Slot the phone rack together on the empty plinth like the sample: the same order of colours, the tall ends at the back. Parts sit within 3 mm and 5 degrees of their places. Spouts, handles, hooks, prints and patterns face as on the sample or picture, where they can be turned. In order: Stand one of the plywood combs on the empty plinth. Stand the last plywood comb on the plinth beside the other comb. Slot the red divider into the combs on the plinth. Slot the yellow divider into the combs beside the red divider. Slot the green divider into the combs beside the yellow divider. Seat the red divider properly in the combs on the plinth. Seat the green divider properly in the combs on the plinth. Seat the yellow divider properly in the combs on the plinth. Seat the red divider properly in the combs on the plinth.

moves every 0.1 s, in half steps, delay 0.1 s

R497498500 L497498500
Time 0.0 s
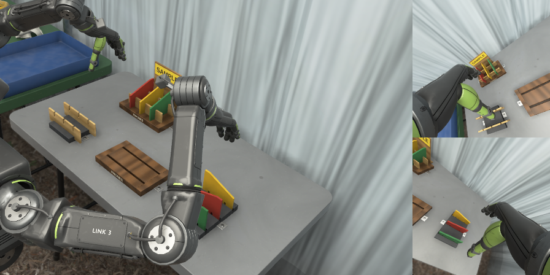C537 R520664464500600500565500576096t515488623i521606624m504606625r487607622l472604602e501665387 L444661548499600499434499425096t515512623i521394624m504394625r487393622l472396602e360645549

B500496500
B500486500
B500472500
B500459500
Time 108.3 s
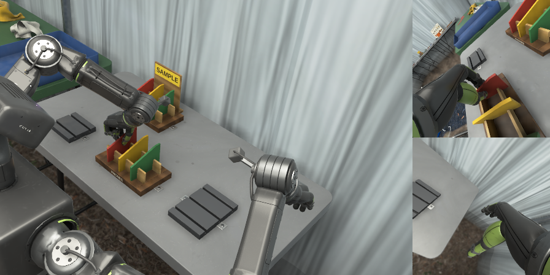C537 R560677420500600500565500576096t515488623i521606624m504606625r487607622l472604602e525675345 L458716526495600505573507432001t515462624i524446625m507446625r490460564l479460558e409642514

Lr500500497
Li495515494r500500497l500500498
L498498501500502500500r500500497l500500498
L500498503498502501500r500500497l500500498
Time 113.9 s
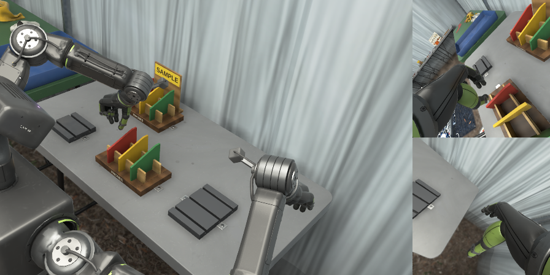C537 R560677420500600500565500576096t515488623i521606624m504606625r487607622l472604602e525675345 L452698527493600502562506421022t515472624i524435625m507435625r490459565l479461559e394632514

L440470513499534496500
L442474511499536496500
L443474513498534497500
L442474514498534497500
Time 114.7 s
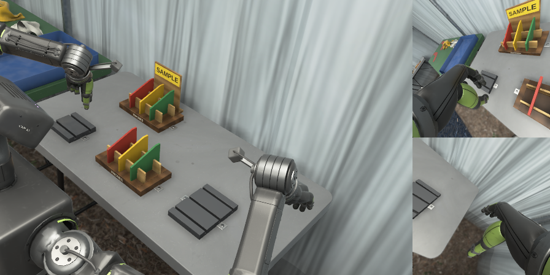C537 R560676420500600500565500576096t515488623i521606624m504606625r487607622l472604602e525675345 L428686533500600501517501401022t515472624i524435625m507435625r490460566l479461559e354636518

L485492503500508500500
L492496503500504500500
hold
hold
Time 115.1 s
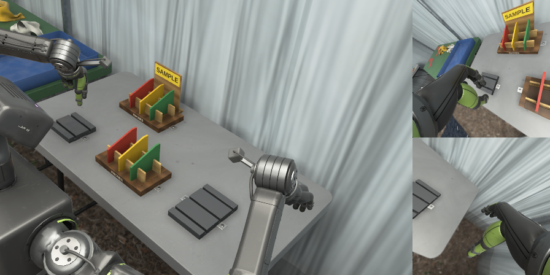C537 R560676420500600500566500576096t515488623i521606624m504606625r487607622l472604602e525675345 L426685534500600500511500401022t515472624i524435625m507435625r490460566l479461559e351637518

hold
hold
hold
L500500500
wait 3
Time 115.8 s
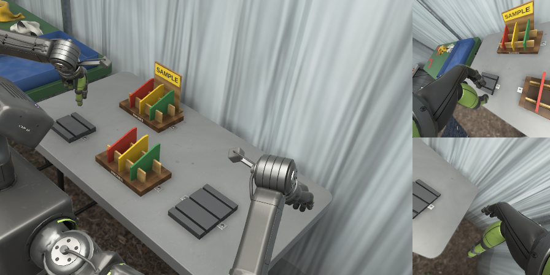C537 R560676420501600500565500576096t515488623i521606624m504606625r487607622l472604602e525675345 L426685534500600500511500401022t515472624i524435625m507435625r490460566l479461559e351637518

hold
hold
hold
hold
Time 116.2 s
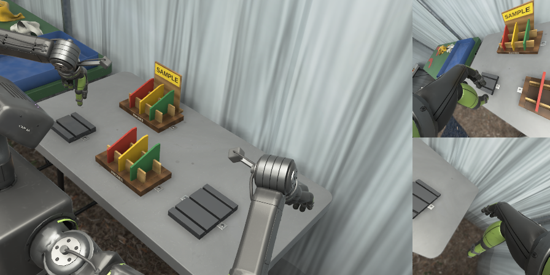C537 R560676420501600500565500576096t515488623i521606624m504606625r487607622l472604602e525675345 L426685534500600500511500401022t515472624i524435625m507435625r490460566l479461559e351637518

hold
hold
hold
hold
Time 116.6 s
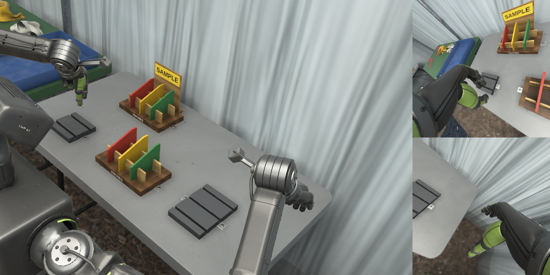C537 R560676420501600500565500576096t515488623i521606624m504606625r487607622l472604602e525675345 L426685534500600500511500401022t515472624i524435625m507435625r490460566l479461559e351637518

done
